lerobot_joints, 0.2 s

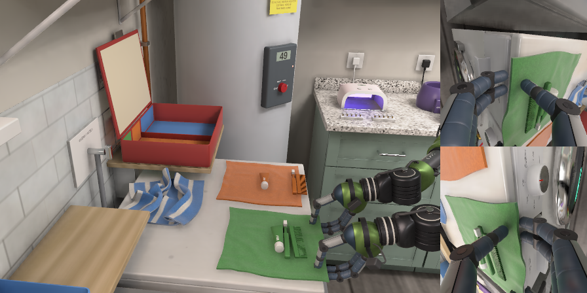R joints -47 -29 113 -79 -47 -92, 400 -84 9, 61 0 -79, -79 1 -61, 15, tips 0 -16 145, 12 16 146, -12 16 146. L joints -47 -29 113 -79 -46 -93, 401 83 7, 61 -1 -79, 79 0 61, 17, tips 0 19 145, 12 -16 147, -12 -16 147. Torso joints 670. Base. Camera 561 791 628, 11 -90 -42, -99 -13 1
{"right_j1.pos": -47.2, "right_j2.pos": -29.2, "right_j3.pos": 112.9, "right_j4.pos": -79.2, "right_j5.pos": -47.2, "right_j6.pos": -92.4, "right_grip.pos": 12, "right_thumb_x.pos": 0.0, "right_thumb_y.pos": -15.9, "right_thumb_z.pos": 145.4, "right_index_x.pos": 11.5, "right_index_y.pos": 16.1, "right_index_z.pos": 146.4, "right_middle_x.pos": -11.5, "right_middle_y.pos": 16.1, "right_middle_z.pos": 146.4, "left_j1.pos": -46.8, "left_j2.pos": -29.1, "left_j3.pos": 112.8, "left_j4.pos": -78.9, "left_j5.pos": -46.2, "left_j6.pos": -92.9, "left_grip.pos": 14, "left_thumb_x.pos": 0.0, "left_thumb_y.pos": 18.6, "left_thumb_z.pos": 145.1, "left_index_x.pos": 11.5, "left_index_y.pos": -15.9, "left_index_z.pos": 146.5, "left_middle_x.pos": -11.5, "left_middle_y.pos": -15.5, "left_middle_z.pos": 146.6, "t1.pos": 670.4, "forward.pos": 0.0, "left.pos": 0.0, "turn_left.pos": 0.0}

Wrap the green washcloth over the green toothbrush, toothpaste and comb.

{"right_j1.pos": -47.2, "right_j2.pos": -29.2, "right_j3.pos": 112.8, "right_j4.pos": -80.5, "right_j5.pos": -47.0, "right_j6.pos": -91.3, "right_grip.pos": 5, "right_thumb_x.pos": 0.0, "right_thumb_y.pos": -11.6, "right_thumb_z.pos": 145.4, "right_index_x.pos": 11.5, "right_index_y.pos": 11.2, "right_index_z.pos": 146.4, "right_middle_x.pos": -11.5, "right_middle_y.pos": 11.2, "right_middle_z.pos": 146.4, "left_j1.pos": -46.9, "left_j2.pos": -29.0, "left_j3.pos": 112.5, "left_j4.pos": -80.5, "left_j5.pos": -46.3, "left_j6.pos": -91.7, "left_grip.pos": 7, "left_thumb_x.pos": 0.0, "left_thumb_y.pos": 14.6, "left_thumb_z.pos": 145.2, "left_index_x.pos": 11.5, "left_index_y.pos": -10.9, "left_index_z.pos": 146.5, "left_middle_x.pos": -11.5, "left_middle_y.pos": -11.9, "left_middle_z.pos": 146.6, "t1.pos": 670.4, "forward.pos": 0.1, "left.pos": -0.1, "turn_left.pos": 0.0}
